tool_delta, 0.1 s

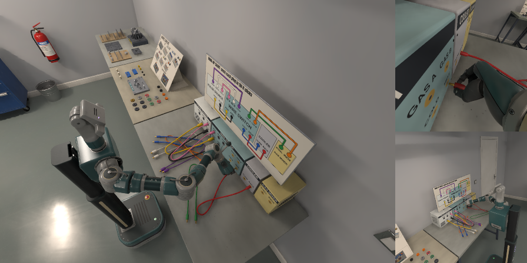R 232 1080 593, 41 89 20, 44 0 -90, 4, tips 18 33 124, 19 58 126, 6 45 63, -10 44 56, -22 42 51. Base. Camera 1979, 0 76 65, 100 -1 0

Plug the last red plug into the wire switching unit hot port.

R500500500500500500496t503519493i501479491m500500500r500500499l500500500 B500500500
